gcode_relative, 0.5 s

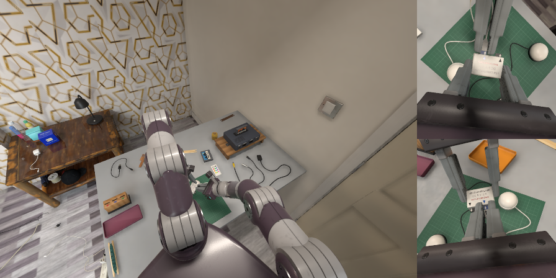R 288 355 915, -18 76 -63, 97 23 1, 9. L 268 398 908, 12 -49 -86, -97 -24 0, 49. Base. Camera 3 56 1728, 52 44 -73, 64 -77 0

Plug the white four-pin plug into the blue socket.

T1 G91 G1 X2.1 Y-9.4 Z0.2 A0.0 B0.0 C0.0 S0.0
T2 G91 G1 X0.0 Y0.0 Z0.0 A0.0 B0.0 C0.0 S38.8
